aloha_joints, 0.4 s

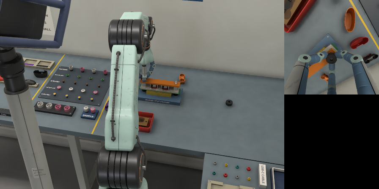R joints 13 31 78 3 60 -12, 543 -131 100, 0 0 -100, 100 -4 0, 23, tips 0 -20 146, 16 9 146, -16 11 146. Torso joints 192. Base. Camera -628 -8 1002, 76 -7 -65, -11 -99 -2
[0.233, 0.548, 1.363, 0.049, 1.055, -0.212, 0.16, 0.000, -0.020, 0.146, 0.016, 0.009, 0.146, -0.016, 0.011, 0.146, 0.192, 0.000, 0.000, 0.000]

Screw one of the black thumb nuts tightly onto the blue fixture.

[0.235, 0.544, 1.368, 0.051, 1.053, 0.723, 0.05, 0.000, -0.002, 0.137, -0.007, -0.002, 0.131, 0.004, -0.006, 0.132, 0.192, 0.000, 0.000, 0.000]
